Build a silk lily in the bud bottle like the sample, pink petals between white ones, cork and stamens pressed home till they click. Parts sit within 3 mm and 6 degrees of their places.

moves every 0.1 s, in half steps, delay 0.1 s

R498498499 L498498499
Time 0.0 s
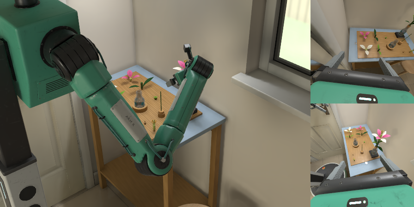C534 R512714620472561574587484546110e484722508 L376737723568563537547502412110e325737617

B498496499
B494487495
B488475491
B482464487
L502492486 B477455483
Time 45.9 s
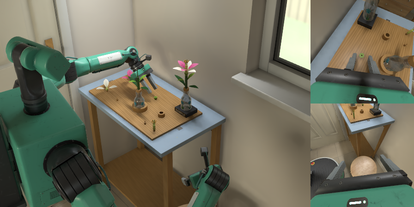C534 R524777549482561577592484535110e482785441 L482790712553576462441501419036e383733673

L517536484502500501500
L515530485
L509518490
L504506493
hold
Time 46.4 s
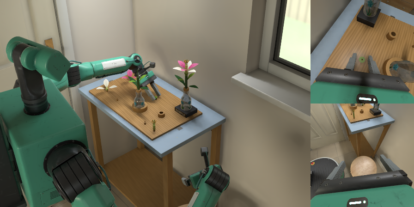C534 R524777549482561577592484535110e483785441 L485796710552577463441501419036e386736671

hold
hold
hold
L499498498500500500464
hold
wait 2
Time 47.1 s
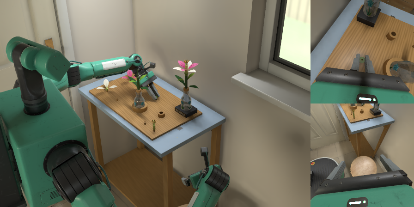C534 R524777549482561577592484535110e482785441 L485796709552577463441501419016e386736671

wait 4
L499484498
L498468499
L496448501
L493432502
L480418511
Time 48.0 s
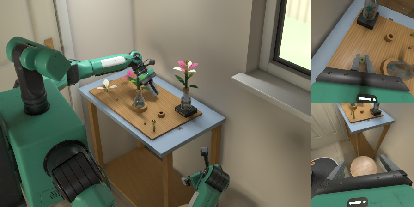C534 R524777549482561577592484535110e482785441 L485786710552577463441501419016e383732673

L467410520
L456408523500498500500
L451408519500494500500
L447408512500486500500
L446410499500476500500
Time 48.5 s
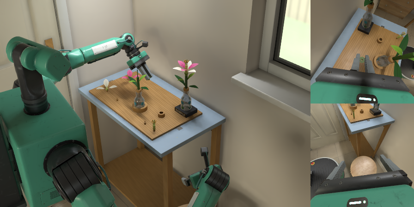C534 R524777549482561577592484535110e482785441 L475764715554577465444502417016e370722676

L449414481500472500500
L457418463498470499500
L467430449498472499500
L477446441500476500500
L486460442500480500500
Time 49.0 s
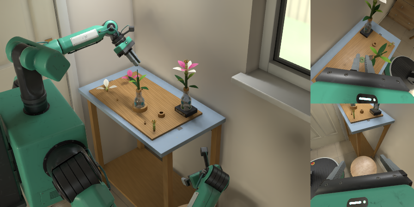C534 R524776548482561577592484535110e482785441 L463743707561577480467501405016e346714675

L488468447498482499500
L488478455498488499500
L488484463500492500500
L489490472500494500500
L489494482500496500500
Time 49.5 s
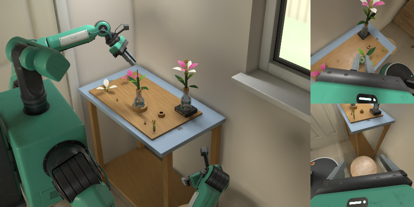C534 R524777549482561577592484535110e483785441 L460737695563576488480501402016e337710673

L493498490
L497498495
hold
hold
hold
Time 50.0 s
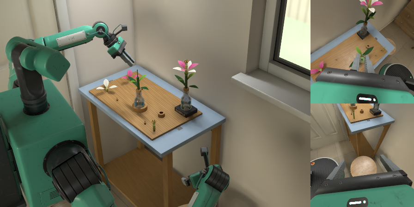C534 R524776549482561577592484535110e483785441 L459737694563576488481501402016e336710673

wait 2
L509498492
L520498487
L527500485501500498500
L527504485
L521506485
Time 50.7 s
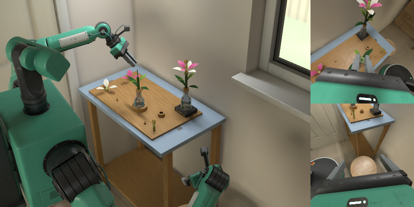C534 R524777549482561577592484535110e483785441 L464737692564576488481501402016e340711674

L512504489
L506506493501500498500
L501508496
L499508498
L499506498e504498501
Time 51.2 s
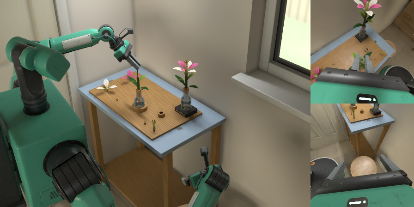C534 R524776549482561577592484535110e483785441 L466740690565575489481501402016e341712674

L501508498e506498502
L501506498500500500500e506500502
L499504498
hold
hold
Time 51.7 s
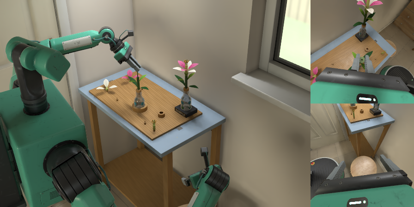C534 R524777549482561577592484535110e483785441 L466742690565575488481501402016e341712674

hold
L499514498
L499528498
L499532498
L499528498
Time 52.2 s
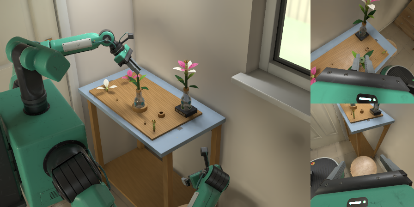C534 R524777549482561577592484535110e483785441 L466748690565575488481501402016e341712674

L499520498
L499512498
L501504498
L499502498500500500515
hold
